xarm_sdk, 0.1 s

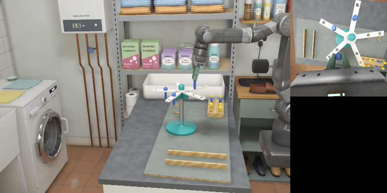R 539 17 327, 17 2 -98, 17 -99 1, 19. Base. Camera 544 1570 819, 15 -92 -36, -99 -14 -4
arm.set_servo_cartesian([538.7, 16.5, 326.8, 179.7, -10.1, 9.6])
arm.set_gripper_position(148)
base.move(0.0, 0.0, 0.0)

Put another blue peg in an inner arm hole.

arm.set_servo_cartesian([544.4, 26.7, 309.7, 179.6, -10.1, 10.7])
arm.set_gripper_position(1)
base.move(0.1, 0.0, 0.0)
